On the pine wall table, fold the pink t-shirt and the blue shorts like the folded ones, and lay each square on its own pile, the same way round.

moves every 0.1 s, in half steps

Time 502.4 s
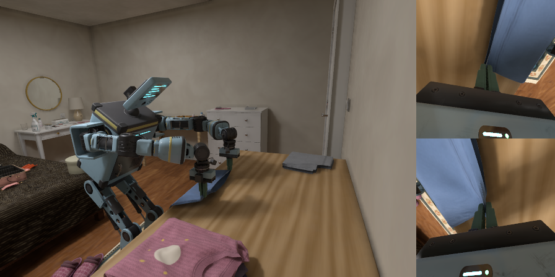C514 R489628491500600500590501457005e412563486 L526628567499600499410500544002e483568632

R516508496 L512506493
R513506495 L510504492
R507502497 L507502495501500497500
hold
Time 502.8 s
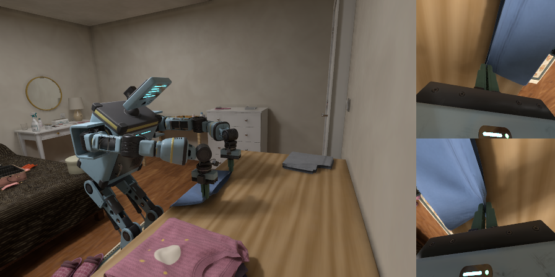C514 R491629491500600500590500457005e414565489 L527630566500600500410500544002e482569628

R502500499 L502500499
hold
hold
hold
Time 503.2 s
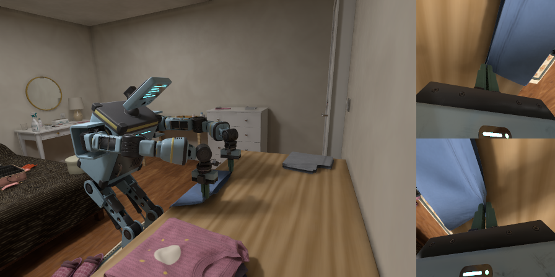C514 R491629491500600500590500457005e414565489 L527630566500600500410500544002e482568628

hold
B507499500
B518500500
B531500500
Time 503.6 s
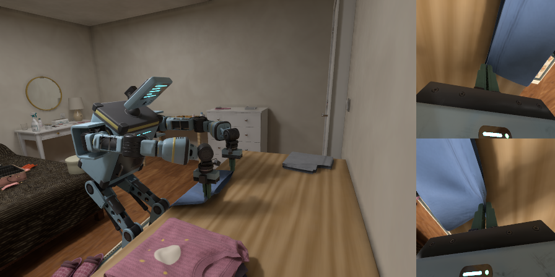C514 R495629489500600500590500457005e417565487 L531629564501600500410501544002e485568627

B543500500
B553500500
B559501500
B562501500
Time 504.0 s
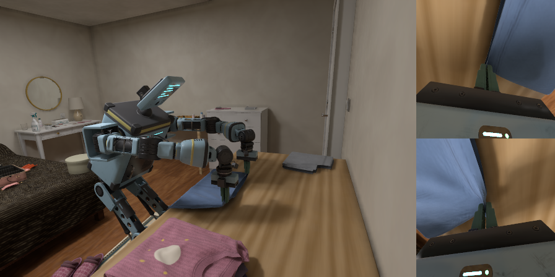C514 R516629478500600500590500457005e436565478 L552629553500600500410500544002e504568617

B563500500
B562500500
B557500500
B550501500
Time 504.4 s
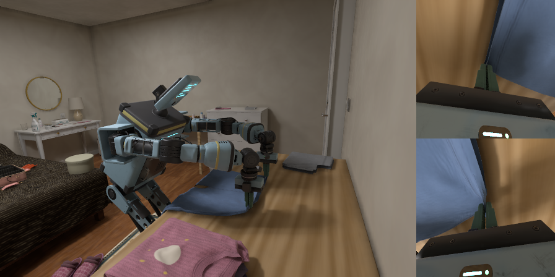C514 R540630467500600500590500456005e460565466 L576630542500600500410500544002e528568606

B540501500
B528500500
B515500500
hold
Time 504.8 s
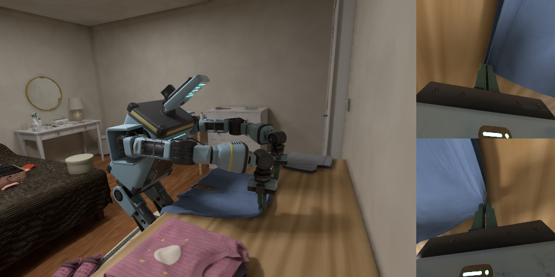C514 R550630462500600500590501456005e472565461 L586630537500600500410500544002e540568600

hold
hold
hold
hold
